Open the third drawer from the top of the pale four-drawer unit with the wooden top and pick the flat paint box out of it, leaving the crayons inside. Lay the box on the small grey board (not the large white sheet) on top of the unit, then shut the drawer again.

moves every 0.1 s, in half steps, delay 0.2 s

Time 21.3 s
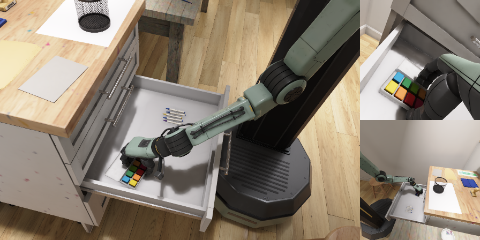C552 R485719364496600502410495542058t520513648i531591650m508590649r487548574e588624383

R500496500
R503490499r500501497
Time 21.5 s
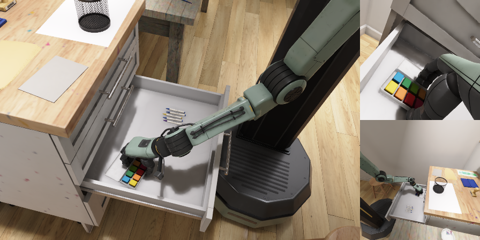C552 R485719364496600502410495543058t520513649i531591650m508590649r487548573e588624383

R508484498
R513474498
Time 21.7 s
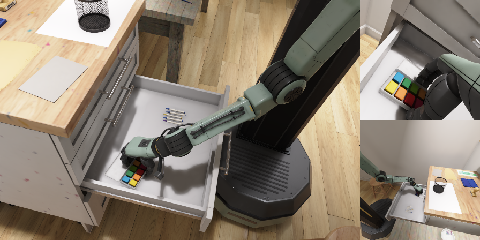C552 R485718364496600502410496543058t519513649i531591650m508590649r487549571e588625384

R517458506r500502499
R521442512502500501500
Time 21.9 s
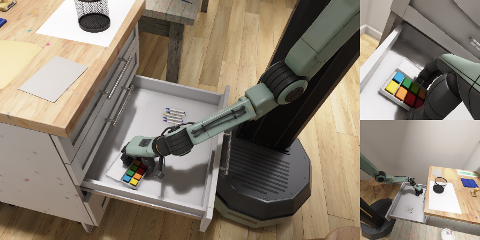C552 R486717364496600502410496543058t519513649i531591650m508590650r487550569e590625384

R519426514503498502500
R519416514
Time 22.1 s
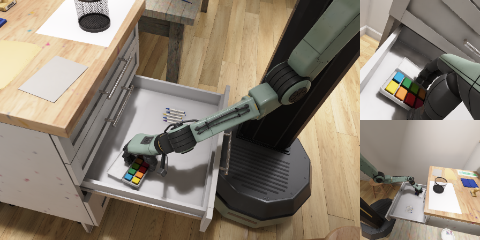C552 R488713364496600502410496543058t519513649i531591650m508590650r487550568e594627386

R517408510502498501500
R515400507502498504500
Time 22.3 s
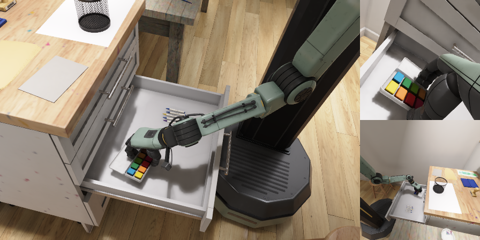C552 R490705366496600503409495542058t519513649i531591650m508590650r487552568e599628388

R512394503t503525497r499500499
R510394499502498501500
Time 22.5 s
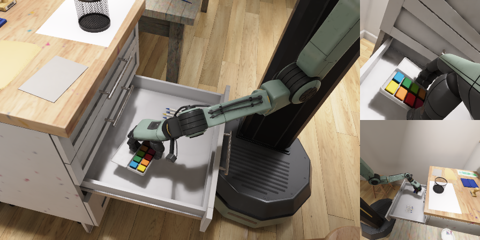C552 R492695367495600503409494541058t519513649i531591650m508590650r487552568e604629390

R505394499502498504500
R504394498502498504500
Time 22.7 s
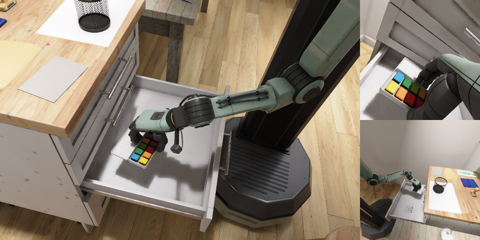C552 R494683368493600504409492541058t519513649i531591650m508590650r487552568e606630391

R500392496502498504500
R499392495502498504500
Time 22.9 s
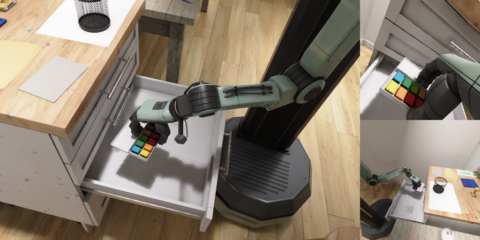C552 R495672368492600504409491540058t519513649i531591650m508590650r486552567e607630391

R499392495502498504500
R496392495
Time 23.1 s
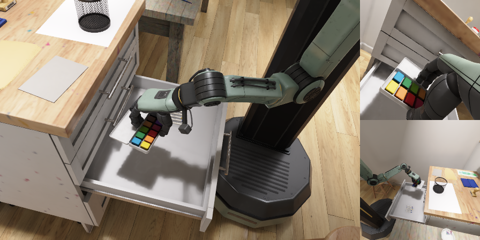C552 R495660367490599505409489539058t519513649i531591650m508590650r486552567e606630390

R494392494502498504500
R495392492501498505500
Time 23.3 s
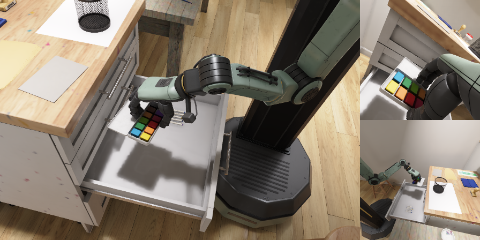C552 R495648367489599505408487538058t519513649i531591650m508590650r486552567e603629389

R495394492501500505500
R494398494502500504500
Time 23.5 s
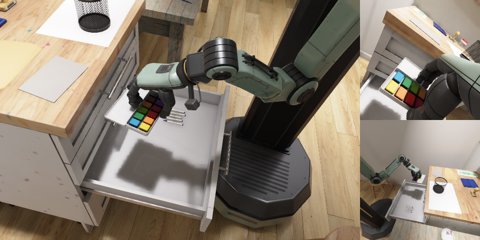C552 R494636366487599506408486537058t519513649i531591650m508590650r486552567e598628387

R496406495502498504500
R496416495t504525497
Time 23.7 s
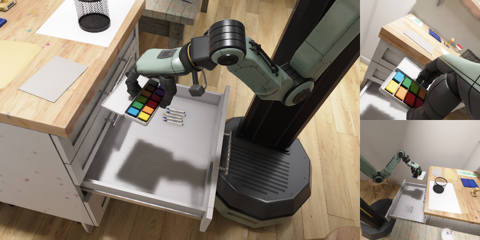C552 R494625366485599506409484537058t519513649i531591650m508590650r486552567e593626384

R496432495501500503500
R498450496500500504500
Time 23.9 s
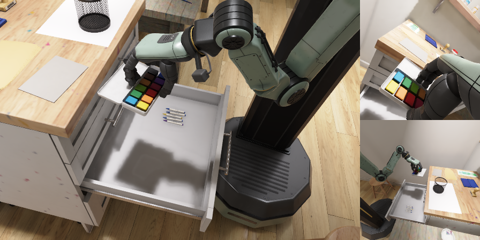C552 R493614365483598507409482536058t519513649i531591650m508590650r486552567e588624381

R500474500
R500490500
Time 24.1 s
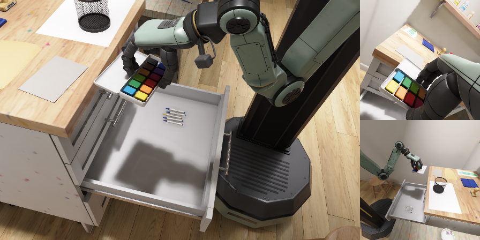C552 R493607365482598507409481536058t520513649i531591650m508590650r486552567e583621378

hold
hold
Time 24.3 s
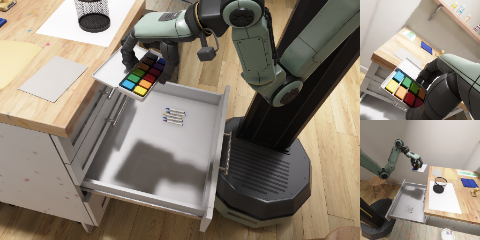C552 R493603364481598507409480536058t521513649i531591650m508590650r486552567e581620377

R480500502501500498500
R457500502500498496500
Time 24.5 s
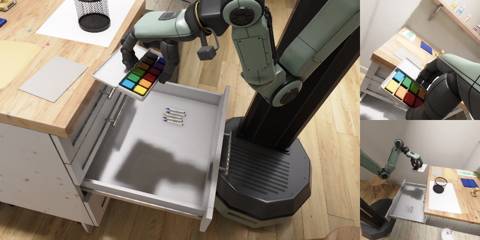C552 R493603364481598507409480536058t521513649i531591650m508590650r486552567e581620377

R437502504499498495500
R425504504497500493500t501525497
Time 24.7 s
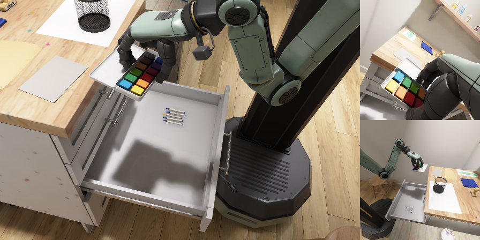C552 R490603365482598507409481536058t521513649i531591650m508590650r486552567e580620377

R417504506497500493500
R410504506497498493500
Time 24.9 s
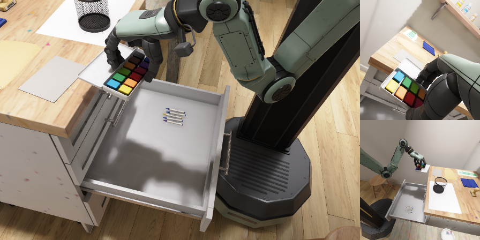C552 R482604365485599507408484536058t521513649i531591650m508590650r486552567e575617377

R405506506496498495500
R407508507496500495500
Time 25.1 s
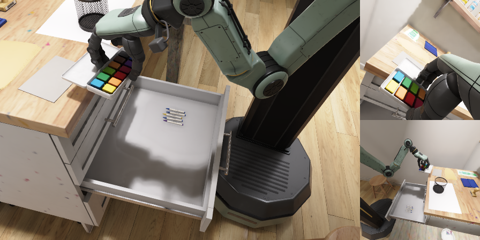C552 R473605366489599505407487535058t520513649i531591650m508590650r486552567e568613377

R411512507498500496500
R417514506498498496500
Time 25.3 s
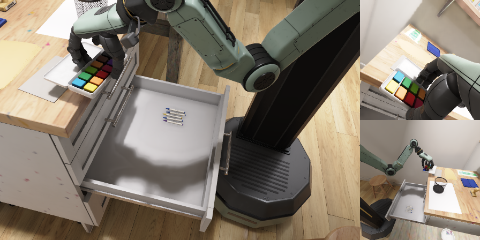C552 R463606366492600504407491535058t520513649i531591650m508590650r486552567e561608377

R429516506497498498500
R441518504498500499500
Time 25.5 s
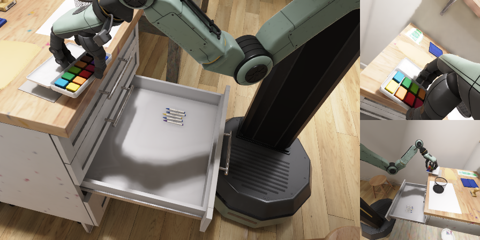C552 R453608367494600503407494535058t520513649i531591650m508590650r486552567e555603378

R462524505
R479528504499500502500
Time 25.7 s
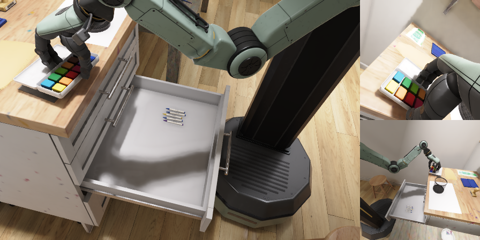C552 R446610368496600502406496535058t520513649i531591650m508590650r486552567e550599379

R493524500
R498516499
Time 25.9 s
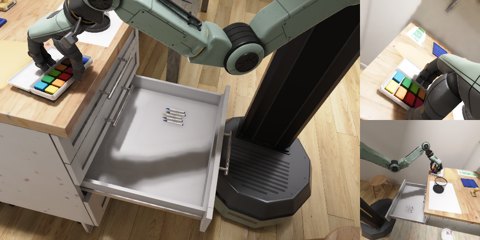C552 R442613369497600502406496535058t520513649i531591650m508590650r486552567e548596379

R501510498
hold
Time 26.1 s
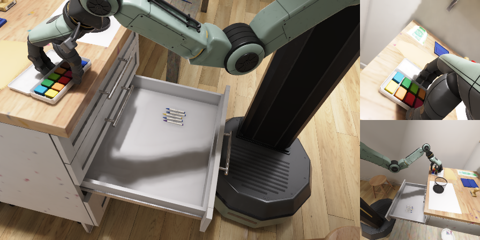C552 R441615369496600502406496535058t520513649i531591650m508590649r486552567e548597380

hold
R500506500t501513499i500494499m500495499
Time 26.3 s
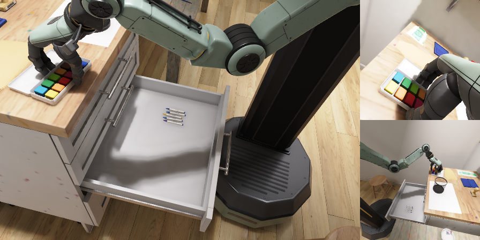C552 R441615369495600502406495535058t520513649i531591650m508590649r486552567e549597380

Rt500501500i500500501m500499500
R500504500t500499500i500501500m500501500
R500502500
R501496498t500499500i500501499m500501500
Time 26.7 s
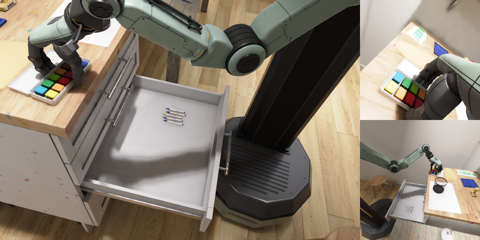C552 R441615369495600502406495535060t520512649i531592650m508590649r486552567e549597380

R503488499m500501500
R503476499t500496500i500505500m500505500r500500501
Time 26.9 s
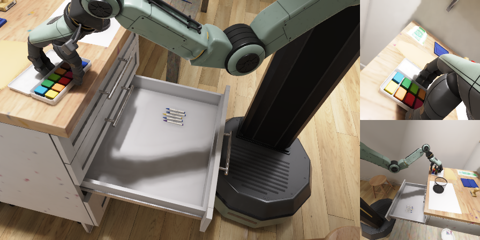C552 R441615369496600502406495535062t520510649i531592650m508591649r486552567e549597380

R507468500t500494500i500510500m500513500r500498506
R521470496501500505500i500511500r501497508
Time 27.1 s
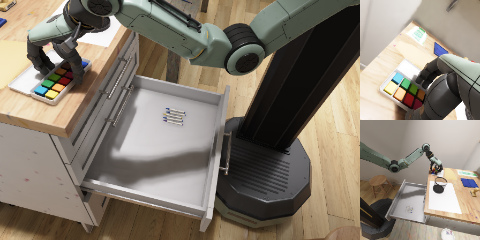C552 R441613369496600502406495535063t520510649i531593649m508592649r486552567e548597380

R537476490504502512500t500498500r501497508
R554488484508502514500t500501500r501499506
